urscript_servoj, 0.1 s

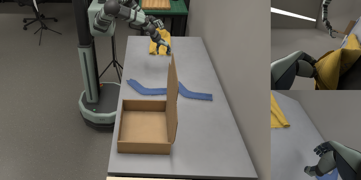R joints 158 47 10 119 26 0 -44, 490 -303 920, 0 0 -100, 99 17 0, 50, tips 12 8 104, 18 70 105, 3 70 105, -11 71 102. L joints 79 66 52 86 -50 -40 -101, 511 236 852, 49 -67 -55, -14 56 -81, 0, tips 13 -32 105, 18 -46 106, 3 -44 106, -11 -39 102. Torso joints 651. Base. Camera 351 -1695 1702, -3 78 -63, 100 3 0
servoj([2.7521, 0.8201, 0.1717, 2.0782, 0.4623, 0.0081, -0.7598]) # right
rq_move(97) # right
set_thumb([0.012, 0.008, 0.104]) # right
set_index([0.018, 0.070, 0.105]) # right
set_middle([0.003, 0.070, 0.105]) # right
set_ring([-0.011, 0.071, 0.102]) # right
servoj([1.3743, 1.1469, 0.9106, 1.5062, -0.8791, -0.6981, -1.7552]) # left
rq_move(254) # left
set_thumb([0.013, -0.032, 0.105]) # left
set_index([0.018, -0.046, 0.106]) # left
set_middle([0.003, -0.044, 0.106]) # left
set_ring([-0.011, -0.039, 0.102]) # left
set_torso([0.651])
set_base([0.000, 0.000, 0.0000])

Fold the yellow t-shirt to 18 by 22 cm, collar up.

rq_move(96) # right
set_thumb([0.013, 0.008, 0.104]) # right
servoj([1.6250, 1.1983, 0.7834, 1.6787, -0.6424, -0.6231, -1.9167]) # left
rq_move(255) # left
set_thumb([0.019, -0.074, 0.077]) # left
set_index([0.015, -0.019, 0.091]) # left
set_middle([0.004, -0.030, 0.098]) # left
set_ring([-0.011, -0.038, 0.102]) # left
set_base([0.000, 0.000, -0.0005])
